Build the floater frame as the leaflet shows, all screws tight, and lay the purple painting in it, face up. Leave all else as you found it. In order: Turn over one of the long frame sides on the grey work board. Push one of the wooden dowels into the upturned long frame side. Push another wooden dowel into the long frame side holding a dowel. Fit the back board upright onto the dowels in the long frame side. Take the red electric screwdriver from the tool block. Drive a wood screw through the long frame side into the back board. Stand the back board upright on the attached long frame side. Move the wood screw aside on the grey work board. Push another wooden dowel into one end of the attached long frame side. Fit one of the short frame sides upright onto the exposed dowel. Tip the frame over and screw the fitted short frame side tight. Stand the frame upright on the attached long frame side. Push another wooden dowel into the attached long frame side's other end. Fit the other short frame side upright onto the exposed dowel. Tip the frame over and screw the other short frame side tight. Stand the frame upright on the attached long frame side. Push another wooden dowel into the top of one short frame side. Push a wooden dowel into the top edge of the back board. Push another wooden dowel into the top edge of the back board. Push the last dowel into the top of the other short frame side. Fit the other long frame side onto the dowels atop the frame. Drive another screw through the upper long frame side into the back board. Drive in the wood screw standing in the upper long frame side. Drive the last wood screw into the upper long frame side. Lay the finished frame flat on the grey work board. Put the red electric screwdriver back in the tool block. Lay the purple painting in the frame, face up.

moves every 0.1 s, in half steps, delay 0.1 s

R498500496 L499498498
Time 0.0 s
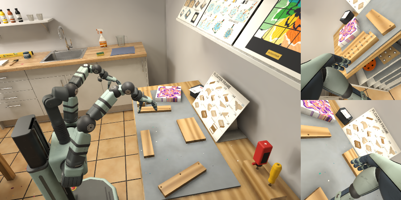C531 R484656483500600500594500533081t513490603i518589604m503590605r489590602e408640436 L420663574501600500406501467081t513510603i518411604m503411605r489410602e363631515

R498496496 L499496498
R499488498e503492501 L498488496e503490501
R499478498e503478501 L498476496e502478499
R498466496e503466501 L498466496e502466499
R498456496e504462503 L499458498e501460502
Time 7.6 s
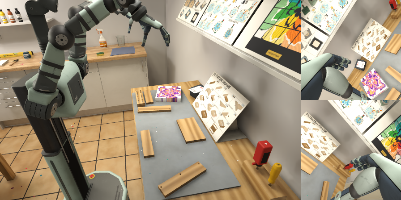C531 R501549442500600500600500492081t513490603i518589604m503590605r489590602e413533430 L480556552500600500400501509081t513510603i518411604m503411605r489410602e401524521

B524517428
B523516433
B519514442
B516511452
B512509464
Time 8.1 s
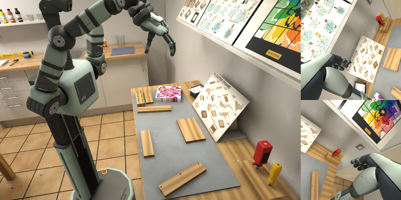C531 R504549417499600500595501468081t513490603i518589604m503590605r489590602e414533426 L509556528500600500405500532081t513510603i518411604m503411605r489410602e425524517

B508506475
B504503488
hold
hold
hold
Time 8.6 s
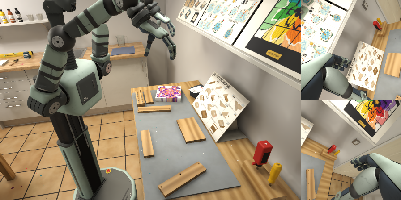C531 R503549410499600500592500462081t513490603i518589604m503590605r489590602e415533425 L515556521500600500408500538081t513510603i518411604m503411605r489410602e433524514

hold
hold
hold
Li499500500m500508500r500503501
R493498499 Li497500500m500529494r500520500
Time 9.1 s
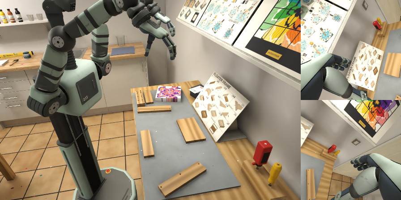C531 R503549410499600500593501462081t513490603i518589604m503590605r489590602e415533425 L516556521500600500408500538081t513510603i518411604m503411605r489410602e433524514

Li496500500m501547476r501549484
Li496500500m502542464r502551463
Lm502524467r502534457
hold
Lm500502493
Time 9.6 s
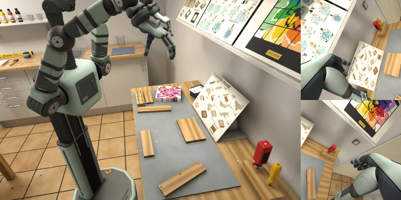C531 R503549410499600500593500462081t513490603i518589604m503590605r489590602e415533425 L515556521500600500408501538061t513510603i513412604m505462569r491466565e433524514

Lm500501495r500500495
L496506500500502500500t500498500i500501500m500500496r500500496
L496532505500510500500
L498562508500516500500
L501588511500524500500i500497499
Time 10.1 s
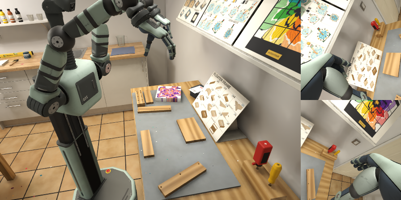C531 R503549410499600500593500462081t513490603i518589604m503590605r489590602e415533425 L515561522500600500409500542056t513509603i513416605m505463562r491467556e434525514

L502602512503528501500
L503608514503528501500
L501606515500528500500
L500606513500530500500
L500606513503530501500
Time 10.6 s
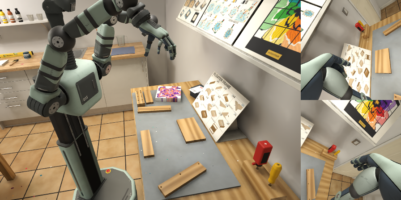C531 R503549410499600500593501462081t513490603i518589604m503590605r489590602e415533425 L517588525500600500423500563057t513508603i513414605m505463562r491467555e444528513

L500606513503528501500
L500606513500528500500e558532537
L500608513500530500500e561538542
L501608515503530501500
L501608515503530501500e562550544
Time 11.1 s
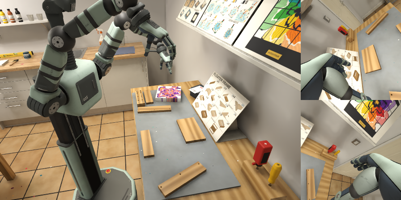C531 R503549410499600500593500462081t513490603i518589604m503590605r489590602e415533425 L518617529499600502442498581057t513508603i513414605m505463562r491467555e459535520

L502606512502530499500e556554549
L502606512502528499500
L501606515503528501500
L501606515501528502500
L500606513500530500500
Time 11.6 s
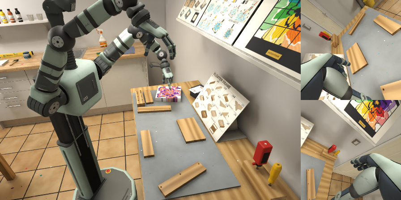C531 R503549410499600500593500462081t513490603i518589604m503590605r489590602e415533425 L520646534499600504465496594057t513508603i513414605m505463562r491467555e475551530

L502606512502530499500
L503606514502528499500
L501606515502528499500
L500600513502526499500
L499582512500522500500
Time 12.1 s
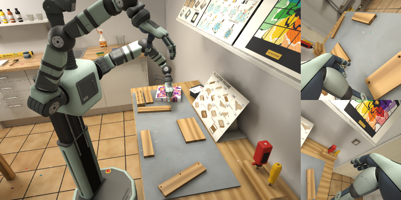C531 R503549410499600500593500462081t513490603i518589604m503590605r489590602e415533425 L521674537500600505491495599057t513508603i513414605m505463562r491467555e486575539

L499558507500516500500
L497528504
L497506499502502499500
hold
hold
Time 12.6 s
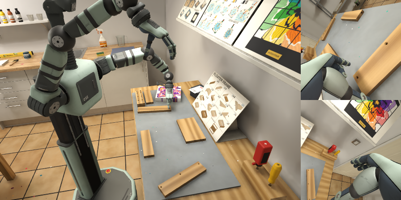C531 R503549410499600500593500462081t513490603i518589604m503590605r489590602e415533425 L521685539500600505500495600057t513508603i513414605m505463562r491467555e488588542

hold
hold
L496496497
hold
hold
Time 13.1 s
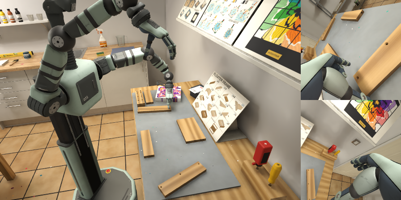C531 R503549410499600500593500462081t513490603i518589604m503590605r489590602e415533425 L521685539500600505500495600057t513508603i513414605m505463562r491467555e488588542

hold
hold
L501514497
L505530497t500494501i500502500
L505542497t500490501i500505500
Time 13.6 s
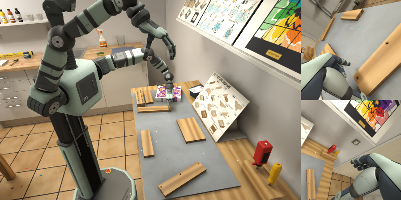C531 R503549410499600500593500462081t513490603i518589604m503590605r489590602e415533425 L522687539500600505500495600057t513508603i513414605m505463562r491467555e488589542

L501544497i500505500
L497530499t500493500i500501499
Lt500494500
Lt500493500i500497498
Lt500499500i500497498
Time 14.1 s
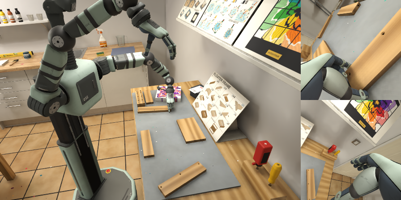C531 R503549410499600500593500462081t513490603i518589604m503590605r489590602e415533425 L523694539500600505500495600042t513497604i513422607m505463562r491467555e488597544

Li500497498
Lt500495500i500497499
Lt500485500i500507501m500500498r500499498
Lt501476498i500516501m500500497r500500497
Lt501477497i500519501
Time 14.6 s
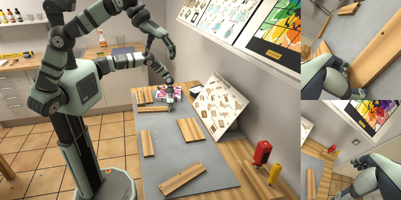C531 R503549410499600500593500462081t513490603i518589604m503590605r489590602e415533425 L523694538500600505500495600037t513493604i513424607m505463561r491466554e488597544

Li501517500m500500497r500500498
Lt502476496r500500498
Lm500500497r500500498
Lr500500498
hold
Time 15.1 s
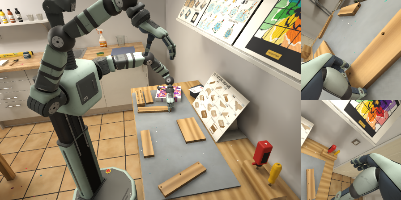C531 R503549410499600500593500462081t513490603i518589604m503590605r489590602e415533425 L523694538500600505500495600036t513493605i513426608m505463557r491466551e488597544

Lm500500498r500499498
hold
hold
Lt501476497m500500498r500499498
hold
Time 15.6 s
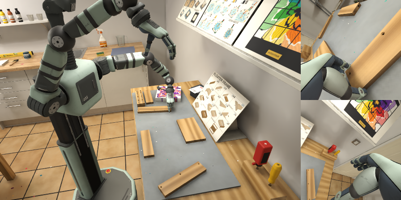C531 R503549410499600500593500462081t513490603i518589604m503590605r489590602e415533425 L523694538500600505500495600036t513493605i513426608m505463555r491465549e488597544

hold
hold
hold
hold
hold
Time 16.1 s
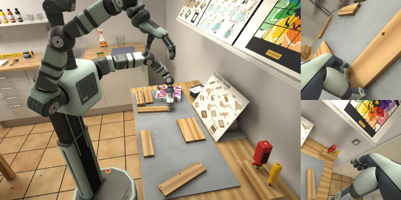C531 R503549410499600500593500462081t513490603i518589604m503590605r489590602e415533425 L523694538500600505500495600036t513493605i513426608m505463553r491465547e488597544

hold
hold
hold
hold
hold
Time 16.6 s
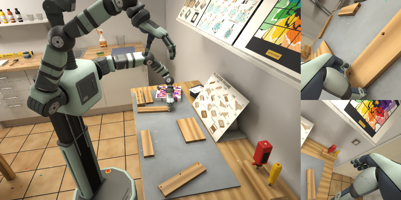C531 R503549410499600500593500462081t513490603i518589604m503590605r489590602e415533425 L523694538500600505500495600036t513493605i513426608m505463553r491465547e488597544

hold
hold
hold
hold
hold
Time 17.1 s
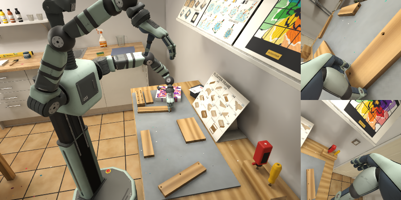C531 R503549410499600500593500462081t513490603i518589604m503590605r489590602e415533425 L523694538500600505500495600036t513493605i513426608m505463553r491465547e488597544

hold
hold
hold
hold
hold
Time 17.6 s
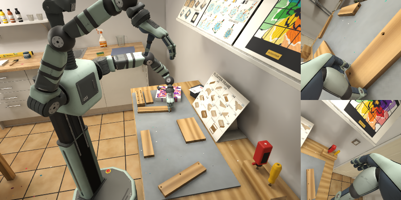C531 R503549410499600500593500462081t513490603i518589604m503590605r489590602e415533425 L523694538500600505500495600036t513493605i513427608m505463553r491465547e488597544

hold
hold
hold
hold
hold
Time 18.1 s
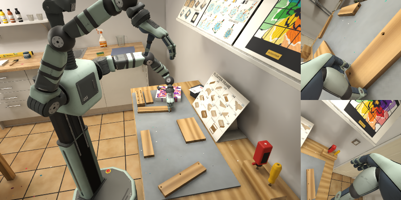C531 R503549410499600500593500462081t513490603i518589604m503590605r489590602e415533425 L523694538500600505500495600036t513493605i513427608m505463553r491465547e488597544

hold
Lt501479497i500512500m500499499r500499500
L496498500500500500500t501491500i500505501m500499500
L496496500496500500500t500501500i500499500m500501500r500501500
L496496500491500500500m500501501r500501500
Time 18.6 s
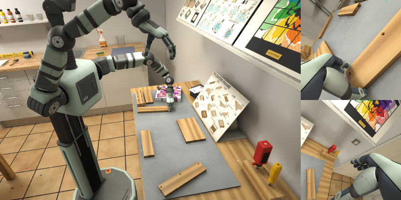C531 R503549410499600500593500462081t513490603i518589604m503590605r489590602e415533425 L523694538500600504500496600037t513494605i513427608m505462553r491464547e488597544

L496496502493500499500
L497496499t500501500i500499500
Lt500502500i500498500
Lt500503500i500498500
Lt500502500
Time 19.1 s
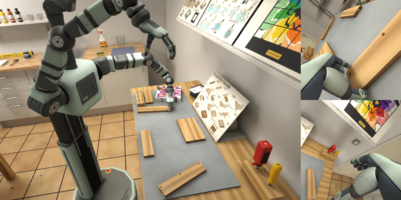C531 R503549410499600500593500462081t513490603i518589604m503590605r489590602e415533425 L523694538500600500500500600040t513496605i513424607m505463554r491465547e487599547

Lt500501500i500499500
Lt500502500i500496499m500500503r500501503
Lt500503500i500496499
Lt500505500i500494499m500500504
Lt500508500i500491498m500500504r500500503
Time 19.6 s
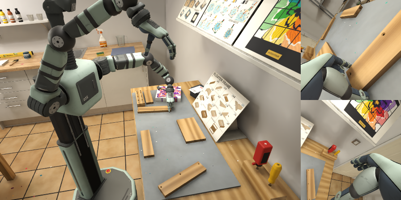C531 R503549410499600500593500462081t513490603i518589604m503590605r489590602e415533425 L523694538500600500500500600045t512500605i513422607m505463556r491466550e487599547

Lt500509499i500490497m500500505r500500504
Lt500507498m500500505r500500505
Lm500500503
hold
Lt500501500
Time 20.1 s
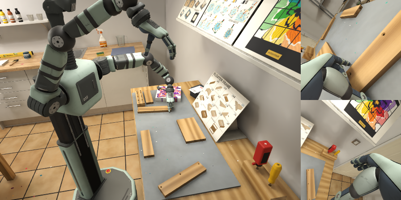C531 R503549410499600500593500462081t513490603i518589604m503590605r489590602e415533425 L523694538500600500500500600059t513510603i513413605m505464562r491466555e487599547

hold
Lt500492501i500503501
Lt500491500i500505501
Lt500495501
Lt500497499i500504499
Lt501496500i500502500
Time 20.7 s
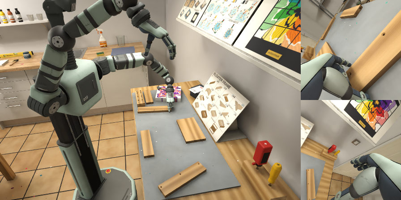C531 R503549410499600500593500462081t513490603i518589604m503590605r489590602e415533425 L523694538500600500500500600050t512503604i513418606m505464562r491466555e487599547

Lt501488499i500508501m500500499r500500499
Lt500500498i500501498m500499500r500500501
Lt500495501i500507500m500500499r500500499
Lt500489501i500512500m500500497r500500498
Lt499503499i499497498m500500501r500501500
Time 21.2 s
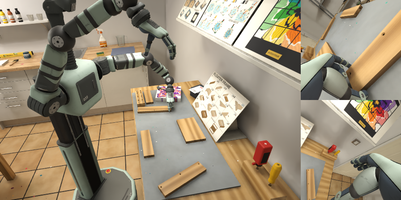C531 R503549410499600500593500462081t513490603i518589604m503590605r489590602e415533425 L523694538500600500500500600042t513498603i513424605m505463562r491466555e487599547

Lt502507498i500493498m500500501r500500501
Lt501508497i500492497m500500502
Lt499504499i500496499
Lt498501500
L496498497
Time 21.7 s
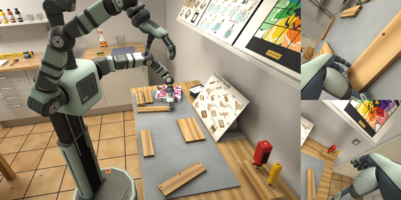C531 R503549410499600500593500462081t513490603i518589604m503590605r489590602e415533425 L523694538500600500500500600047t513502602i513420603m505463562r491466555e487599547

L497502495t499499500i500501500
Lt500496495i500505496
L495500496t500495494i500506494
Lt501495494i500505494
Lt500495495i500504494
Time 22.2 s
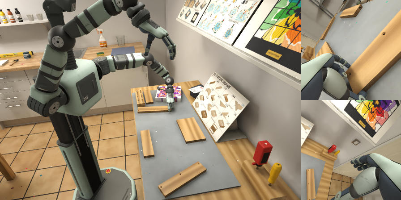C531 R503549410499600500593500462081t513490603i518589604m503590605r489590602e415533425 L523694538500600500500500600040t512497598i513426598m505463562r491466555e487599546

Lt500501501i500504494
Lt500501502i500502498
Lt500496500i500502502
L497498499t501493498i501503503m500500498r500500498
Lm500500497
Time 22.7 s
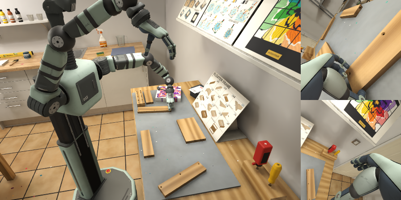C531 R503549410499600500593500462081t513490603i518589604m503590605r489590602e415533425 L523694538500600500500500600037t512495597i512429595m505463562r491466555e487599546

Lt500494499i500505500r500500497
Lt500496500m500500497
L497500499500500500500t500496500m500500497r500500498
Lr500499498
hold
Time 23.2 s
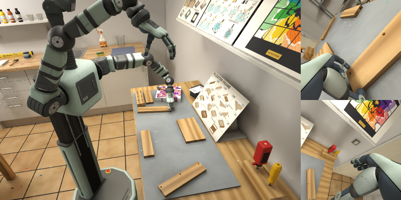C531 R503549410499600500593500462081t513490603i518589604m503590605r489590602e415533425 L523694538500600500500500600035t513494595i512430595m505463557r491466552e487599547

hold
hold
Lt500498500i500502500
Lt500499500i500501500
Lt500501501i500499501
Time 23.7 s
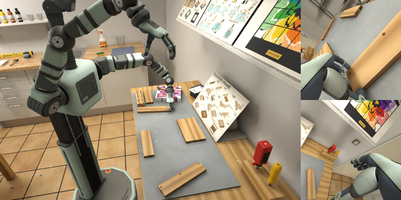C531 R503549410499600500593500462081t513490603i518589604m503590605r489590602e415533425 L523694538500600500500500600035t513494595i512430595m505463557r491465551e487599547

Lt500501502i500499502
Lt500501502i500499502
Lt500501503i500499503
Lt499502504i500499504
Lt500502503
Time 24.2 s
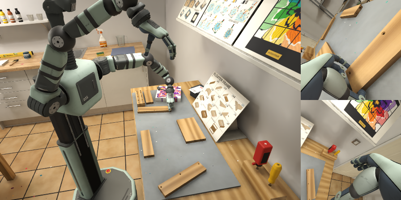C531 R503549410499600500593500462081t513490603i518589604m503590605r489590602e415533425 L523694538500600500500500600039t513496598i512426598m505463557r491465551e487600547

Lt500501501
hold
Li500500499
L496500500
hold
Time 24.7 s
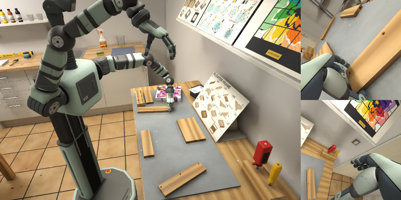C531 R503549410499600500593500462081t513490603i518589604m503590605r489590602e415533425 L523694538500600500500500600040t512497600i512426600m505463557r491465551e487600547

L496502500
hold
L496500497i500501500
hold
hold
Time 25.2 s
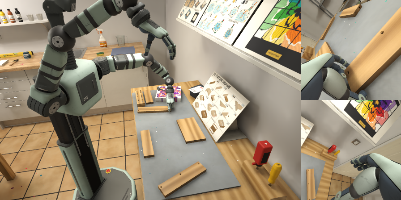C531 R503549410499600500593500462081t513490603i518589604m503590605r489590602e415533425 L523695538500600500500500600041t512498600i512425600m505463557r491465551e487600547

hold
hold
hold
L497500499
L497504499t500499498i500499498m500500506r500501505
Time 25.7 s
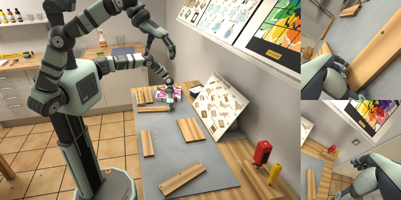C531 R503549410499600500593500462081t513490603i518589604m503590605r489590602e415533425 L523695538500600500500500600040t512498600i512426600m505463557r491465551e487600547

Lt500496494i500503494
Lt500496494i500498500
Lt500496495
Lt500499502i501503500
Lt500497503i501509497m500500498r500500498
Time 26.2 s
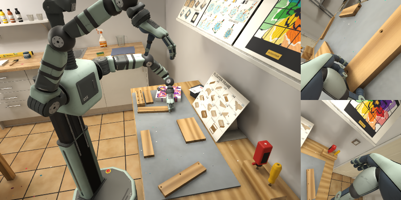C531 R503549410499600500593500462081t513490603i518589604m503590605r489590602e415533425 L523696538500600500500500600037t512493594i512424599m505463563r491466555e487601547

Lt500493503i501512497m500500497
Lt501490501r500500497
Lt501490499i501507499m500500497
Lm500500497r500500498
Lr500500498
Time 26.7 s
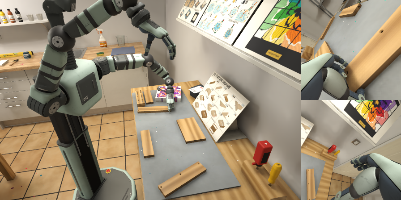C531 R503549410499600500593500462081t513490603i518589604m503590605r489590602e415533425 L523696538500600500500500600035t512494597i513428597m505463559r491466552e487601547

Li501508499m500500497r500500498
hold
Lm500500498r500500498
Lm500500498r500499498
hold
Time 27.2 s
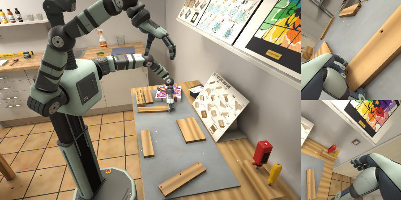C531 R503549410499600500593500462081t513490603i518589604m503590605r489590602e415533425 L523696538500600500500500600035t513493596i513428597m505463555r491466550e487601547

hold
Lm500499498r500499498
hold
L495496498
hold
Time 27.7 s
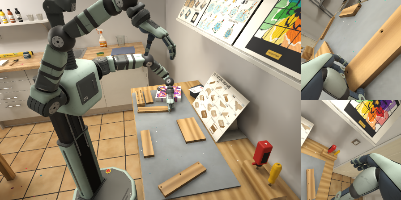C531 R503549410499600500593500462081t513490603i518589604m503590605r489590602e415533425 L523696538500600500500500600036t513493596i513427597m505462553r491464547e487601547

hold
hold
hold
L495476498
L492452498
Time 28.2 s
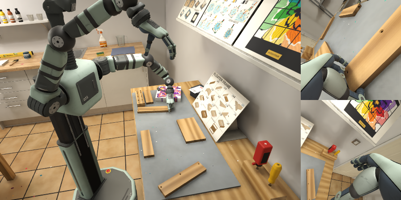C531 R503549410499600500593500462081t513490603i518589604m503590605r489590602e415533425 L522696538500600500500500600036t513493596i513427597m505462552r491464547e487601547

L492432498
L492422498
L492416498e493428499
L490416499e488428502
L486416499
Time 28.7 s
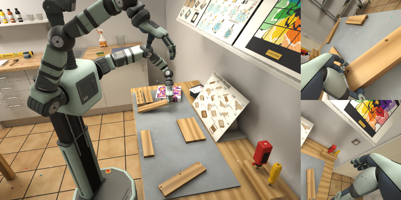C531 R503549410499600500593501462081t513490603i518589604m503590605r489590602e415533425 L521677538500600500500500600036t513493596i513428597m505462552r491464547e487585544

L486418499
L485418497e475434504
L483418498
L478418498
L474422498
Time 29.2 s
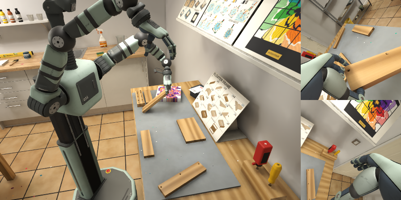C531 R503549410499600500593500462081t513490603i518589604m503590605r489590602e415533425 L518656538500600500500500600036t513493596i513428597m505462552r491464547e481566544

L459432499e465442498
L443444499e461442496
L429460499
L422470499
L419476498
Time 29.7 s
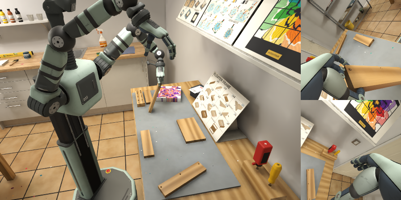C531 R503549410499600500593500462081t513490603i518589604m503590605r489590602e415533425 L505642539500600500500500600036t513493596i513428597m505462552r491464547e472550540

L422478499
L436480498
L449484498498500501500
L470490500
hold
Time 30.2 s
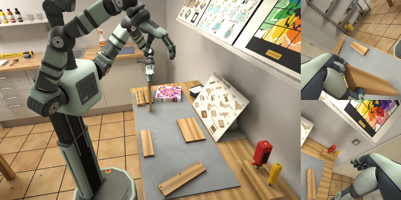C531 R503549410499600500593500462081t513490603i518589604m503590605r489590602e415533425 L489638539500600500500500600036t513493596i513428597m505462552r491464547e466542534

L497498499
hold
hold
hold
L496478497500512500500
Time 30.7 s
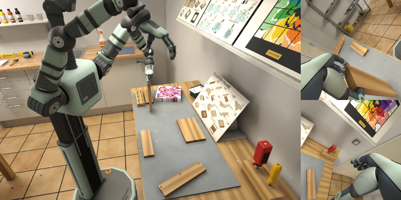C531 R503549410499600500593501462081t513490603i518589604m503590605r489590602e415533425 L488638539500600500500500600036t513493596i513428597m505462552r491464547e466542534

L498462492500522500500e481484499
L509466470500530500500e484482495
L520480448500534500500e499494482
L526492434500538500500e515506469
L527498428500538500500e520512466
